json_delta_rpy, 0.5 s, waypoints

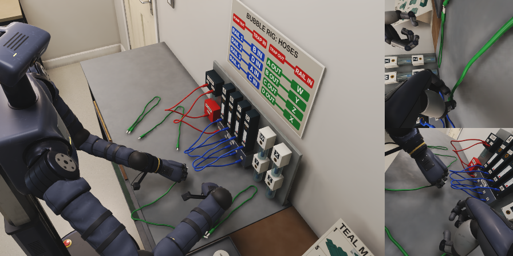R 494 -266 87, -14 7 -99, 43 90 0, 12, tips 18 28 107, 18 66 108, 6 44 74, -10 40 66, -22 39 59. L 498 -72 36, 64 37 -68, -50 87 0, 0, tips 15 -37 124, 16 -57 125, 7 -45 63, -10 -43 56, -22 -42 51. Base. Camera 170 -858 1157, 30 64 -71, 90 -43 0

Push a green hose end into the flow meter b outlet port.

{"right": {"position": {"x": -18.3, "y": -76.9, "z": -38.2}, "rotation": {"roll": 0.1, "pitch": 0.0, "yaw": -15.8}, "thumb": {"thumb_x": 0.0, "thumb_y": -0.1, "thumb_z": 0.0}, "index": {"index_x": 0.2, "index_y": 0.1, "index_z": -0.1}, "middle": {"middle_x": 0.0, "middle_y": 0.0, "middle_z": 0.1}, "ring": {"ring_x": -0.1, "ring_y": 0.1, "ring_z": -0.7}, "little": {"little_x": 0.3, "little_y": 0.0, "little_z": 0.0}}, "left": {"position": {"x": 0.0, "y": 0.1, "z": 0.0}, "thumb": {"thumb_x": 4.4, "thumb_y": -27.1, "thumb_z": -12.1}, "index": {"index_x": 5.9, "index_y": 27.9, "index_z": -13.9}, "middle": {"middle_x": -0.1, "middle_y": -0.2, "middle_z": 0.3}, "ring": {"ring_x": -0.1, "ring_y": -0.3, "ring_z": -0.2}, "little": {"little_x": 0.8, "little_y": 0.8, "little_z": 0.8}}}
